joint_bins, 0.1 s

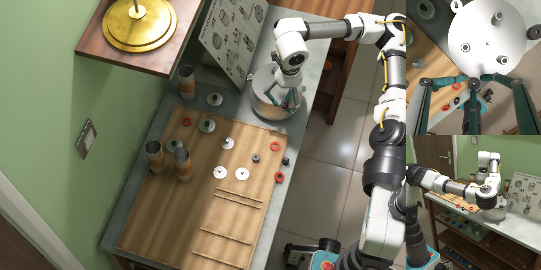R joints 52 86 -33 118 -86 104 15, 378 -381 135, 0 0 -100, -96 -28 0, 35, tips 0 -24 199, 21 12 199, -21 12 199. Torso joints 284. Base. Camera 287 607 1747, 17 -44 -88, -96 -29 -4

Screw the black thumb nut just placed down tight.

127 127 129 128 128 129 86 51 128 128 128 128 128 128 128 128 128 128 128 128 128
